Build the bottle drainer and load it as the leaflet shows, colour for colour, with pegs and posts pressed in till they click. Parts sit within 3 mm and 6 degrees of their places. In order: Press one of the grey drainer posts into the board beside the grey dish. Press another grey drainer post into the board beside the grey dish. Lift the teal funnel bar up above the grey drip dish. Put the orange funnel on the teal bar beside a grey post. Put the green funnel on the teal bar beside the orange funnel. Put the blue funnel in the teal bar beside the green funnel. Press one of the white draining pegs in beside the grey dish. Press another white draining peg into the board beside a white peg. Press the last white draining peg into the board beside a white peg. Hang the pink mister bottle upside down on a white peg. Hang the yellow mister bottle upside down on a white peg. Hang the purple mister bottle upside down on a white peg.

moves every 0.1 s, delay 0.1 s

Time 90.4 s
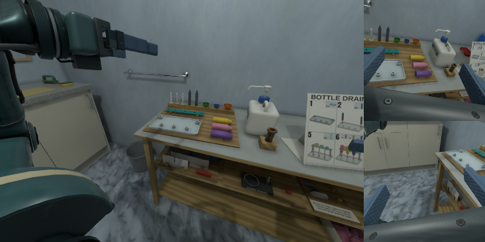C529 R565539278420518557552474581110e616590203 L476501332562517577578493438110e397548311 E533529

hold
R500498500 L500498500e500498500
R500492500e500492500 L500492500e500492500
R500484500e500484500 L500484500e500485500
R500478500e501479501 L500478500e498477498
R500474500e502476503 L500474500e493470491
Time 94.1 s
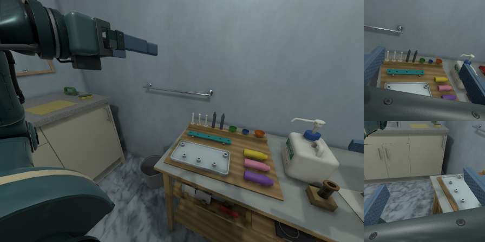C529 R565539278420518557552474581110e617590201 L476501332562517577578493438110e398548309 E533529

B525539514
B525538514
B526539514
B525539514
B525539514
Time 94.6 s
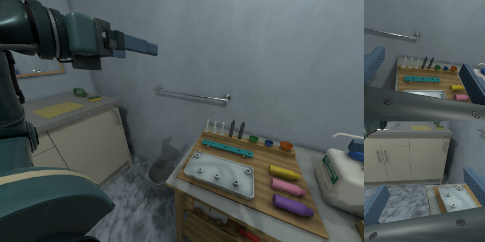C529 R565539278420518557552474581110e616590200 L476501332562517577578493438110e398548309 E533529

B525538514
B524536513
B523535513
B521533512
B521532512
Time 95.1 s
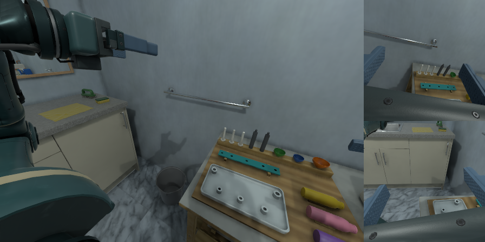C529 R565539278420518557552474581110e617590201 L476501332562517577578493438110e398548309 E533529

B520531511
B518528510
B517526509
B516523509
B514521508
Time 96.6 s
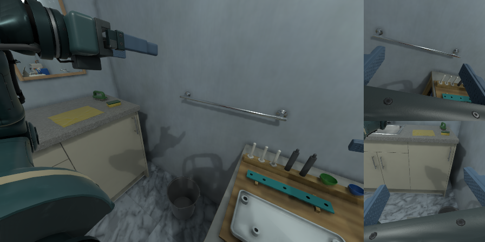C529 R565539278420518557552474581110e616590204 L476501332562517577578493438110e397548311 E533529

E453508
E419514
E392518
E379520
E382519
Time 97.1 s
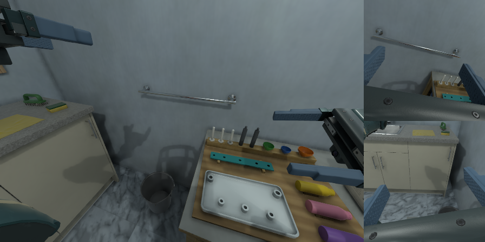C532 R543538298405518525520474594110e616588245 L440500317531517594595493470110e373546269 E512532

E404516
E438511
hold
hold
hold
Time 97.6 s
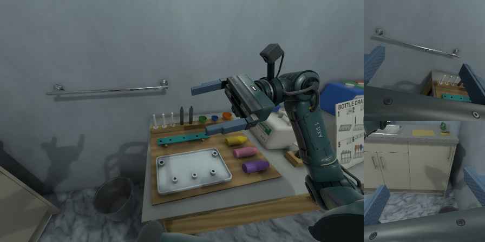C536 R510536309403518485481474595110e598587290 L409498286491517598599493511110e367545215 E488536

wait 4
R499500501
R497501504498501499500
R493502509495502498500
R490504515492503497500
R486506519490504496500
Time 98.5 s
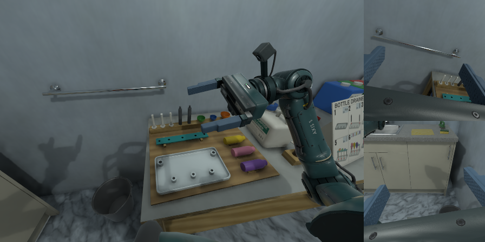C536 R508537311403519485481478596110e597586292 L408498285490517598599493511110e367545214 E488536

R481508524488506495500
R478511528486508493500
R475515531485509491500
R472519534484511490500
R470523537484513488500e486482519
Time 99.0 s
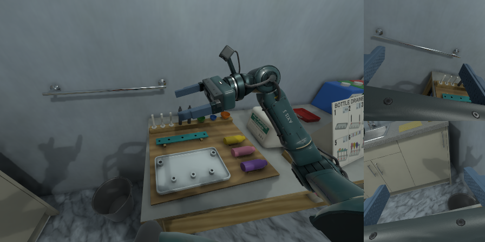C536 R497542325404527491492504600110e592581300 L408498285490517598599493511110e367545214 E488536

R471526539485515487500e488477519
R474529542486518486500e487475519
R478532543488520485500e486474518
R483533546491521485500e486472517
R490532547494522485500e486471515
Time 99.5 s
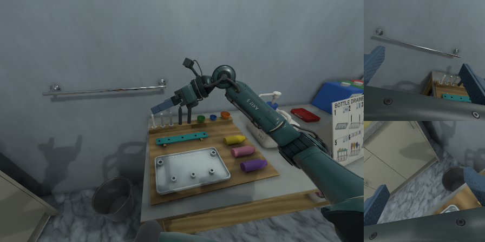C536 R482557347414550508526530592110e584569310 L408498285490517598599493511110e367545214 E488536

R497529549496524485500e487469513
R505525551499525486500e488468511
R512519551502524488500e488471509
R518512549505523489500e491473506
R522505546507522491500e492472505
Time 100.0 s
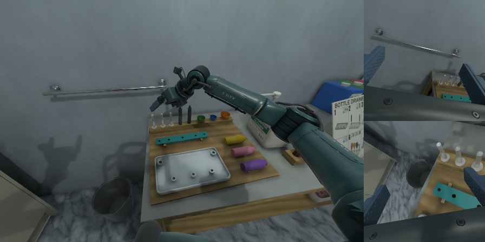C536 R482572374440571537569523569110e577553317 L408498285490517598599493511110e367545214 E488536

R524499543508520492500e493475503
R524495538508517494500e493479502
R522493531507514495500e495483501
R519492524506511496500e496484500
R515492518505508497500e497489500
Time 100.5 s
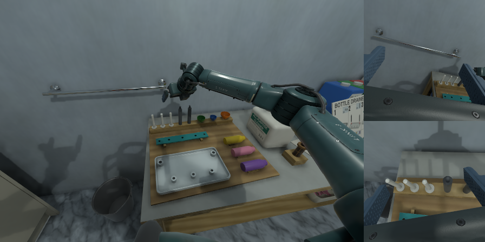C536 R494572396467571563591505542110e572541319 L408498285490517598599493511110e367545214 E488536

R509494511504505499500e499495500
R504498504
hold
hold
hold
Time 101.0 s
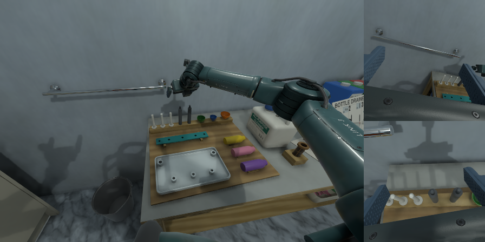C536 R499569401474568569594500535110e572537319 L408498285490517598599493511110e367545214 E488536

R500506500500500500460
R500512500499500500460
R499516500499500500460
R499517500500500500460
R499518500500500500460
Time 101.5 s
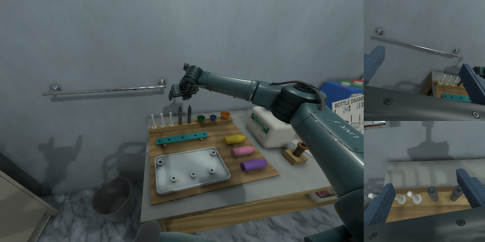C536 R498575401475569568594501534086e572539319 L408498285490517598599493511110e367545214 E488536

R500519501499500500460
R500519501499500500468
R500519500
R499520501
R498522503
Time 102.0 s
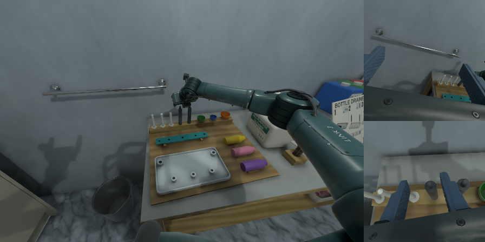C536 R499585402475569568594501534041e571544319 L408498285490517598599493511110e367545214 E488536

R497528506
R497532509500500501500
R497532510
R497527509
R497519506
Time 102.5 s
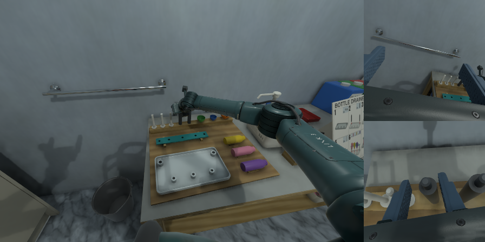C536 R497601406474569568594502534040e567552319 L408498285490517598599493511110e367545214 E488536

R498512504
R499506502
hold
hold
R501500500500500500460
hold
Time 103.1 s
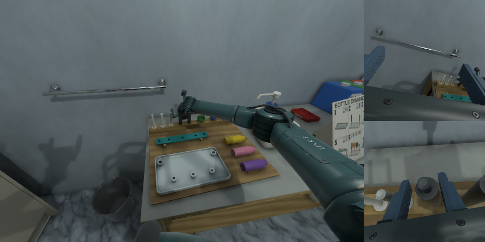C536 R496606407474569568594502534040e563555319 L408498285490517598599493511110e367545214 E488536

R500500500
hold
hold
hold
hold
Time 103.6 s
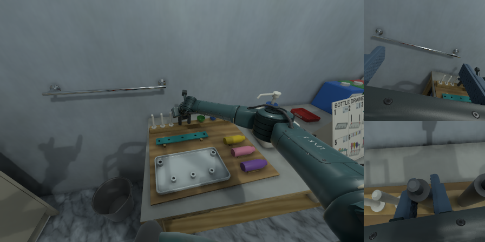C536 R497606408475569568594501534020e564555319 L408498285490517598599493511110e367545214 E488536

hold
R496492499
R496483498500499501500e502487502
R495472494500496501500e509482501
R492469487499493501500e514485499
R490477474499490500500
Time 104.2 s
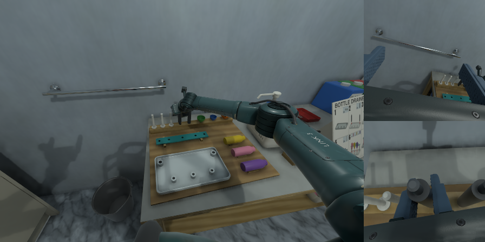C536 R496599406473569567593501536020e565551320 L408498285490517598599493511110e367544214 E488536

R486487461500487500500
R483496453500485500500
R482500449500484500500
R481502447500483500500
R481503447500483500500e514498496
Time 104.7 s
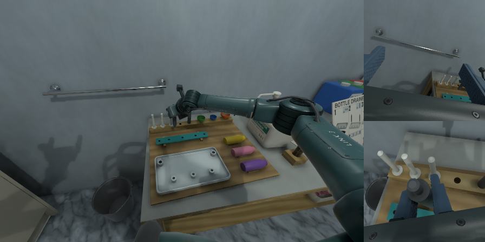C536 R488592385458569559582501558020e577548318 L408498285490517598599493511110e367545214 E488536

R482505447499484499500
R482506447499484499500
R482507447500484500500
R482508448500485500500
R485509454500488500500e499504500
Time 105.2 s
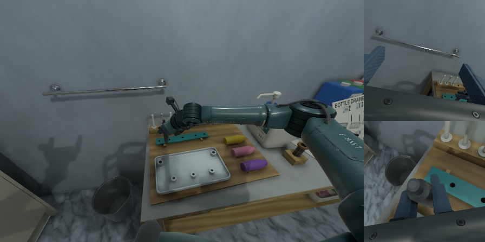C536 R478594356442569544560500580020e582549316 L408498285490517598599493511110e367545214 E488536

R488509462500492500500
R491508474
R495506485499499500500
R498503494
R499501497
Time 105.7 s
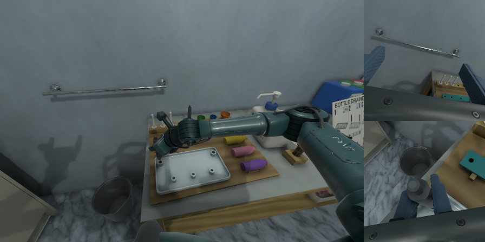C536 R472599339437569536550500587020e581552316 L408498285490517598599493511110e367544214 E488536

hold
hold
hold
R502504502499500501500
R503508504498500502500
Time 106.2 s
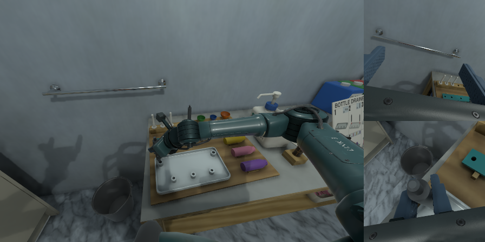C536 R472599338437569536549500587020e580553316 L408498285490517598599493511110e367544214 E488536

R503509503
R501508501
R501508500
R500509500
hold
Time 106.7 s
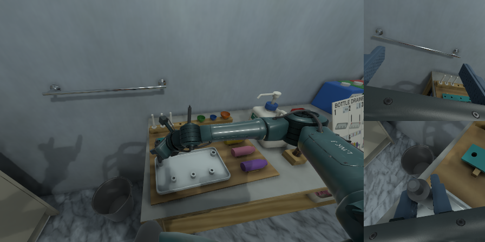C536 R473604339436569535550502587020e582556315 L408498285490517598599493511110e367544214 E488536

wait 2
R500500500
R500501500
R500505500
R500509500
R500511500
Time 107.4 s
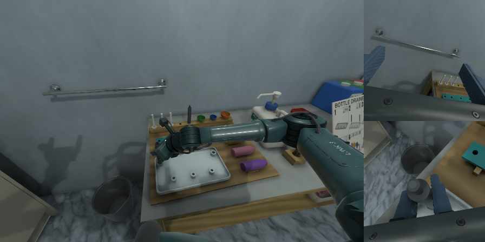C536 R473606339436569535550502587020e582557315 L408498285490517598599493511110e367544214 E488536

R500512500
R500515500
R500518500
R500520500
R500521500
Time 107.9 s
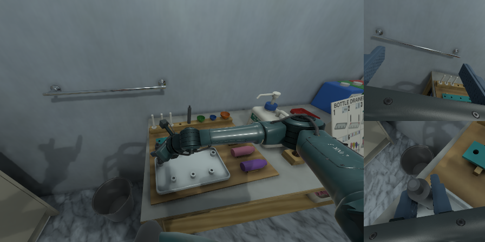C536 R473607340436568535549501587020e581559315 L408498285490517598599493511110e366545215 E488536

hold
hold
R500511500
R500503500498500499517
R500501500
hold
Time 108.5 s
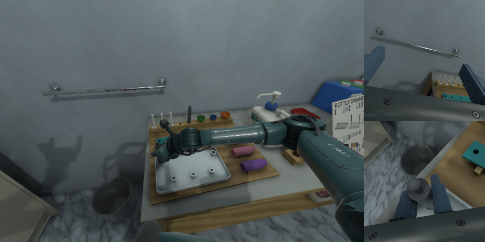C536 R473607339436568535549502587024e582559314 L408498285490517598599493511110e367544214 E488536

R500498500
hold
hold
hold
R505495497
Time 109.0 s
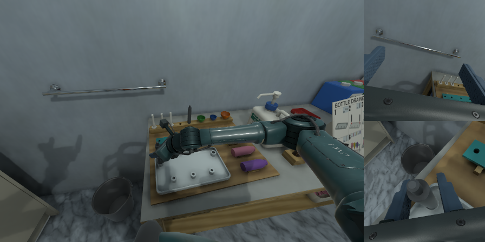C536 R473607339436568534549502587037e582558315 L408498285490517598599493511110e367544214 E488536

R510488495
R516477492500501500500
R519469492500502500500e518480495
R515460499500507500500e513476498
R510455509500512499500e502477502
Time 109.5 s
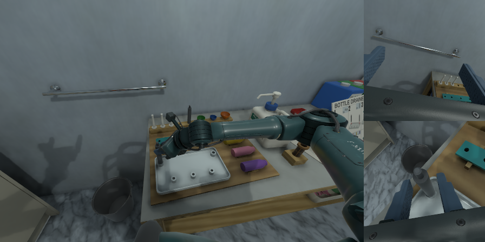C536 R480596336437568537552502586037e588553313 L408498285490517598599493511110e367545214 E488536

R510460519500513499500e500480502
R513470529500513500503e502484500
R518482540501514500500e503490499
R520493546501514499500e502494500
R522499549501514499500
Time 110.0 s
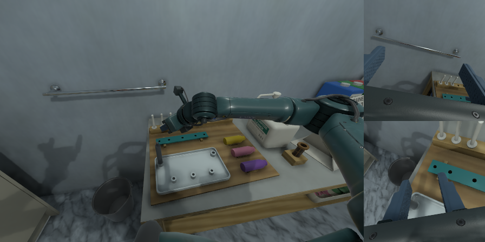C536 R488579351449569551571501570040e590544313 L408498285490517598599493511110e367545215 E488536

R522500549501513500500
R522500548501513500500
R522500548501513500500
R522499548501513500500
R522499548500513500500e490497505
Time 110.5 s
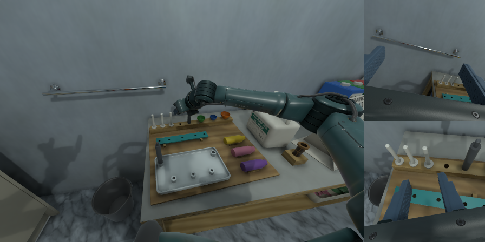C536 R500579378463568563587501550040e589543313 L408498285490517598599493511110e367544214 E488536

R523500548500513499500e487495505
R521501546501513499500
R516510536501511500500
R510519525501508500500
R505519515
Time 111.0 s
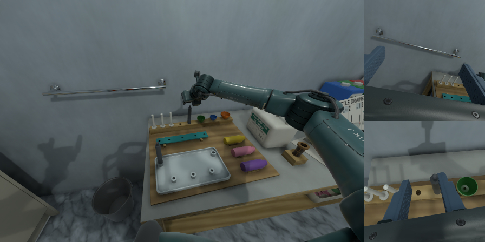C536 R511582401479569570596500529040e582544316 L408498285490517598599493511110e367545214 E488536

R501514507
R500507502
R499504500500501500500
hold
R500500500
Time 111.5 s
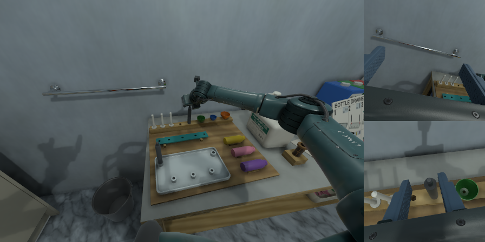C536 R512587404481568570597500526040e579547317 L408498285490517598599493511110e367545214 E488536

hold
hold
R500506502
R500514504501500501500
R500523507
R500529510501500501500
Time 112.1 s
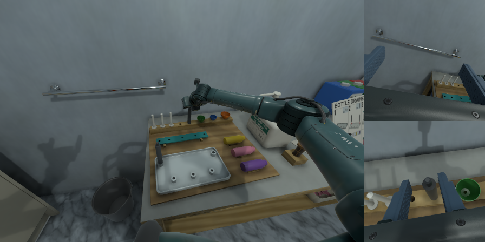C536 R512591405481568571597500526040e578548317 L408498285490517598599493511110e367545214 E488536

R499530511
R499527509
R498519506
R499512504
R499506502
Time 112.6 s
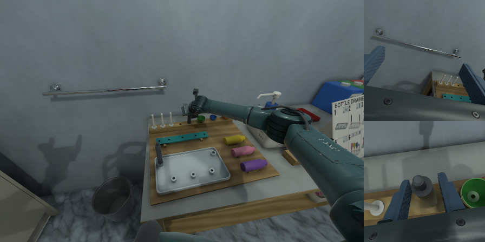C536 R511605410480567571597501526040e573556318 L408498285490517598599493511110e367545214 E488536

hold
hold
R500500500500500500460
hold
hold
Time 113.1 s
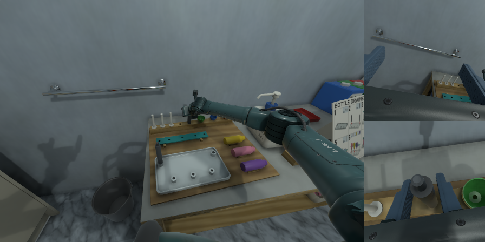C536 R511606411480567572597501526030e572556318 L408498285490517598599493511110e367545214 E488536

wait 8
R499499500
hold
hold
R499492500
R500485498
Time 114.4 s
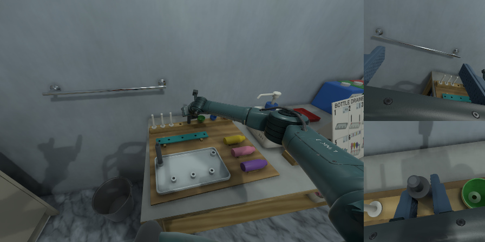C536 R511606411481567571597500526020e572556318 L408498285490517598599493511110e367545214 E488536

R504483490500498501500
R508486480499496500500e525489495
R515491468499494500500e538489489
R519497459499493500500
R521499454499492499500
